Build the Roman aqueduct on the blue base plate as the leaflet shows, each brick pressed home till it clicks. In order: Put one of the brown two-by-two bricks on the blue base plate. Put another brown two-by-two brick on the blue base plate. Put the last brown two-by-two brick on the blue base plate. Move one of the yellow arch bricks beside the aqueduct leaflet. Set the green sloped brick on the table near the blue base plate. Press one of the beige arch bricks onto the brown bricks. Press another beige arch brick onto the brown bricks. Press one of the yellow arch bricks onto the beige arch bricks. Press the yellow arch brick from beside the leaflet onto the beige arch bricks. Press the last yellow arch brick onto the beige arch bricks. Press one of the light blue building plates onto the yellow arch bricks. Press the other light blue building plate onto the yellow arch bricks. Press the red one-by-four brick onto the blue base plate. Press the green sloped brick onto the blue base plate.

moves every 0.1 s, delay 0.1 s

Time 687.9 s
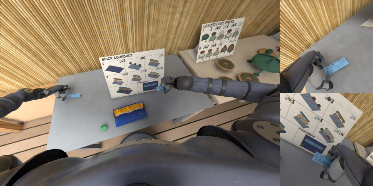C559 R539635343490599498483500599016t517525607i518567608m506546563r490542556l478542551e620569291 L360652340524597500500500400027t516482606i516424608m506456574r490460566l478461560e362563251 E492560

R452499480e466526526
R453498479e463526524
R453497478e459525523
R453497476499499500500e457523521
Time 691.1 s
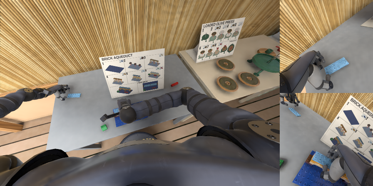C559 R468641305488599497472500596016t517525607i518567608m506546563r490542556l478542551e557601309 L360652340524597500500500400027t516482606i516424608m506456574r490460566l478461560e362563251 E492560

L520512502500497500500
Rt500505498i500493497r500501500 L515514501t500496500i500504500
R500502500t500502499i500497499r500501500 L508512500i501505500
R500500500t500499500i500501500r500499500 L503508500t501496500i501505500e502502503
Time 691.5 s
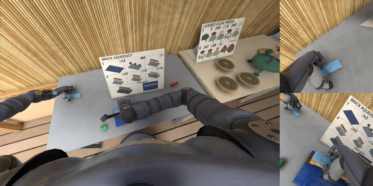C559 R468642305488599497472500596016t517525606i518567608m506546563r490542556l478542551e557601309 L368657340524597501505500400026t516482606i516425608m506456574r490460566l478461560e363564252 E492560

Rt500497500i501502500r500499500 Lt501497500i501505500e501499502
Rt499496500i500503500 Li500505500
Rt499495500i499504500 Li500505500
R500498500i499505500m500499505r500500503l500499504 Lt500497500i500505500
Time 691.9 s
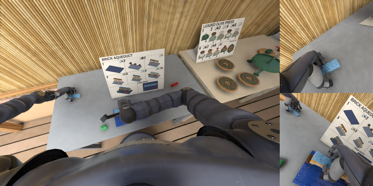C559 R468642305489599497472500596019t517523606i518569608m506546563r490542556l478542551e557602309 L369659340524597501505500400019t517478606i517431608m506456574r490460566l478461560e363565253 E492560

R500491500i499504500m500499506r500499504l500499503 Lt499500500i500501500
R501485498m500500506r500499507l501498505 Lt500497499i501503498m500500499r500500498l501500498
R503488486m500500506l500500503e495500502 Lt500494498i501506497m500500497r500500497
R505496475m500499505r500499504l500500503e494505497 Lt500493498i501507497r500500497l501500497
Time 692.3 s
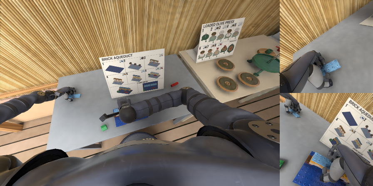C559 R468638305488599497472500596026t516519606i517574608m506545568r490541561l478540554e557601309 L369659340524597501505500400017t517477606i517434608m506456574r490460566l479461559e363565253 E492560

R503504481m500499504r500500502l500500502e497506494 Lt500492498i501509497m500500497r500500497
R501511493r500500502e501504495 Lm500500497r500500497l500500498
R500518499l500500501e504504496 Lt500495498i501507498m500500497r500500497l500500498
R501522501l500500501e505505495 Lt500496498i501506498m500500497r500500497l500500498
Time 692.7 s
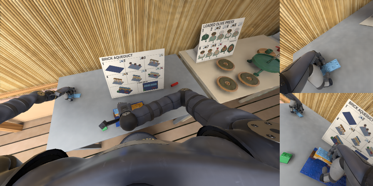C559 R470639297488599497472500596025t516519606i517575608m506544574r490540565l478540558e556603308 L368659340524597501505500400016t517475607i517433608m506456570r490460562l479461556e363565253 E492560

R501526499e505506494 Lt500497498i501505498m500500497r500500497l500499498
R501529498l501499501e504506494 Lm500500497r500499498l500499498
R502527496l501499501 Lm500499498
Ri498505511 Lr499498499l500499499
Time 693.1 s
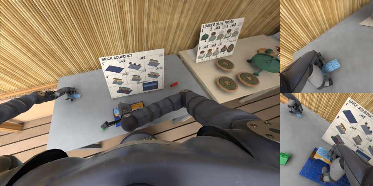C559 R469643299486599500473496596023t516519606i518571599m506544574r490540566l478540559e557604307 L368659340524597501505500400016t517475607i517433608m506456566r490460559l479460554e363565253 E492560

R502523495i497505513
Ri497506514
hold
Ri497506514
L498502502
Ri497505514 L498502503
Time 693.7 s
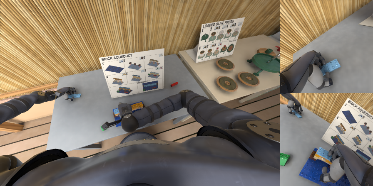C559 R468643300484599501473494596023t516519606i518570598m506544574r490540566l479539559e557604307 L368659340524597501505500400016t517475607i517433608m506455565r490458558l478459552e362565253 E492560

hold
hold
Ri497505514
hold
R502515494 L499498501
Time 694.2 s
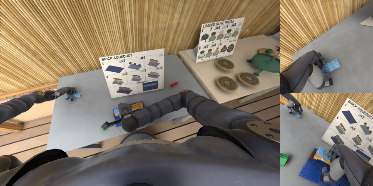C559 R468643300484599501473494596023t516519606i518570598m506544574r490540566l479539559e557604307 L368659341524597501505500400016t518475607i517433608m506455565r490458558l478459552e363565254 E492560

R502498494i497505514 L499490501500499500500
R503484496i498504511 L502480500500498500500
R504477500i498505508e496492508 L511471498500497500500
R509475506498499500500t500498500i499505501e506488510 L520470495500497500500
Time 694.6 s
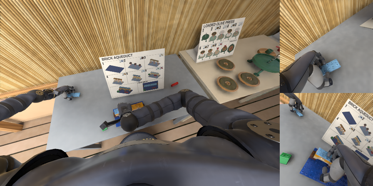C559 R470639298488599498472499596025t516519606i516573611m506544574r490540566l479539559e557603307 L369654340524597502506500400016t517475607i517433608m506455565r490458558l478459552e362561251 E492560

R518483511498499502500i500503496e524488508 L528480493500498500500
R524490516499499503500i501501495 L533489493499498500500t499496498i501507497
R528494520499499504500 L536492493499498499500m500500499r500499499l500500499
R532498523498498505500 L538494492500498499500t499495498i501508497m500500498
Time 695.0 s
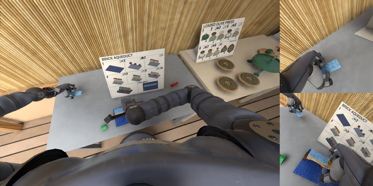C559 R477631302485599496471500596028t516517606i516577609m506544574r490540566l479539559e565598311 L380645338524597502510500401016t517475607i517433608m506455565r490458558l478459552e360552248 E492560

R535501524498498505500i500500499e559479493 L540495490500497500500t500494497i502509496
R539502526498498506500e562473488 L544495490t500493497r500499499
R543502529498498507500e565469480 L548495490500498500500
R545503530498498507500e561466474 L551495489500497500500
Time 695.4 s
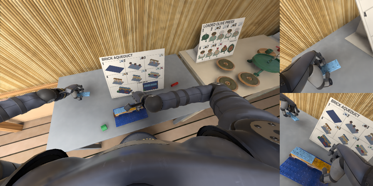C559 R492631313478597492468500595028t516517606i516577608m506544574r490540566l479539559e590589308 L398642334524597503513500401016t517475607i518433608m506455563r490457557l478459552e360554246 E492560

R545504529497498506500 L551494489500497500500
R545503528497498507500 L550494489500497500500
R545503528498497507500 L550495489500497499500
R546503528498497507500 L550495488500498499500
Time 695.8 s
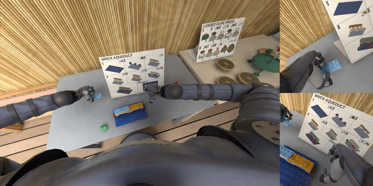C559 R511632326469594488465501594028t516517606i516577607m506544574r490540566l479539559e614574295 L421639329523597504518500402016t517475607i518433608m506455563r490457556l478459551e361559251 E492560

R546503527497498507500 L550495489500498500500
R541502524497498506500 L544496490500498500500e516517530
R534502521498498505500e508479493 L538496491500498500500
R531502520498499505500e506481496 L534496493
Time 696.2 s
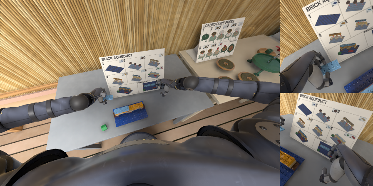C559 R531633337460590483462501592028t516517606i516577607m506544574r490540566l479539559e625561285 L442637324524597505521500402016t517475607i518433608m506455563r490457556l478459551e366567262 E492560

R529502519498499504500 L532497493499499500500
R527502518499499504500 L531497493499498500500
R526502517499499504500 L530497493
R531503521498498504500e501513493 L535497492500499500500
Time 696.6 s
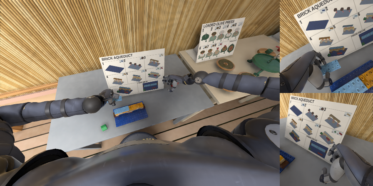C559 R543633345455587480460501592028t516517606i516577607m506544574r490540566l479539559e627556284 L455635321524597505524500403016t517475607i518433608m506455563r490457556l478459551e374574273 E492560

R538503526497497505500e499518495 L544496490500498500500e538522533
R542503529497497507500 L550496489500497501500e548525535
R543503531497498507500 L552497489500497501500e553525532
R539503528497498506500 L545503490500498500500e548523522
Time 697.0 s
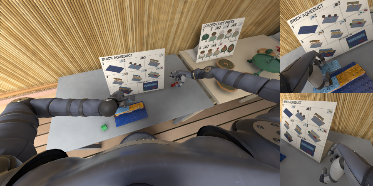C559 R560635357449582475457501590028t516517606i516577607m506544574r490540566l479539559e626562283 L475633316523597506527500404016t517475607i518433608m506455563r490457556l478459551e390584286 E492560

R534502525498498505500 L534512491500499500500e537520511
R525501519499499504500 L520516495500499500500e523514503
R517500513499500503500 L507516498
R510501507499500501500 L501511499
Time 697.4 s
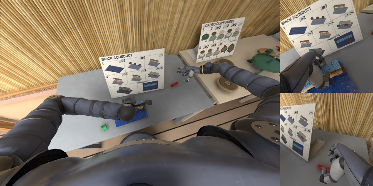C559 R574635367443577471455500589028t516517606i516577607m506544574r490540566l479539559e620568289 L490636313523597507529500404016t517475607i518433608m506455563r490457556l478459551e407592292 E492560

hold
L499501500
hold
L500500500
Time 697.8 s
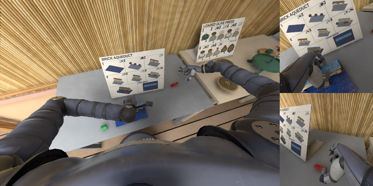C559 R577635369441575470455500589028t516517606i516577607m506544574r490540566l479539559e619569291 L491640313523597507530500405016t517475607i518433608m506455563r490457556l478459551e407593291 E492560

Lt502493497i501509496l500499499
hold
L501499499
L502499499
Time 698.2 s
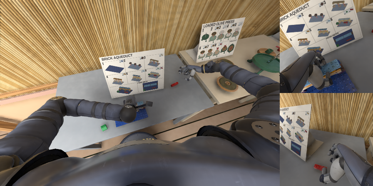C559 R577636369442575470455500589028t516517606i516577607m506544574r490540566l479539559e619569291 L491640313523597507530500405016t519475607i518433608m506455563r490457556l478458551e407593291 E492560

hold
hold
hold
L497500499500501500500
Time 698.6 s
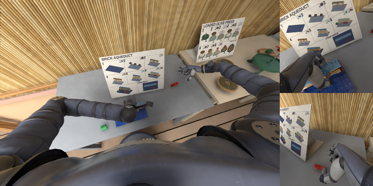C559 R577636369442575470455500589028t516517606i516577607m506544574r490540566l479539559e619569291 L492640313523597507530500405016t519475607i518433608m506455563r490457556l478458551e408594291 E492560

L495501498500502500500t499493497
L496502499
L498502499
L499503499
